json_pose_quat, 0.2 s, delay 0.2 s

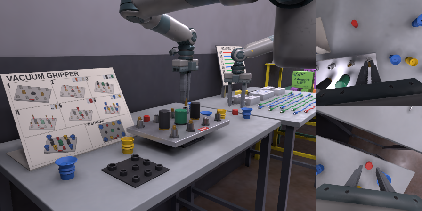R 490 -472 54, 0 0 -100, -98 -21 0, 52. L 555 -107 132, 0 0 -100, 0 -100 0, 10. Base. Camera -118 797 340, 66 -72 -21, -74 -68 0
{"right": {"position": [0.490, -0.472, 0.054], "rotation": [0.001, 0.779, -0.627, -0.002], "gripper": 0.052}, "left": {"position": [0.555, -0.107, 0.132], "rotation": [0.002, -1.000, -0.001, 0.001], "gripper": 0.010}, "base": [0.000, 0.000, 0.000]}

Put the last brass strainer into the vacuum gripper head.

{"right": {"position": [0.490, -0.473, 0.054]}, "left": {"position": [0.554, -0.107, 0.130], "gripper": 0.000}}
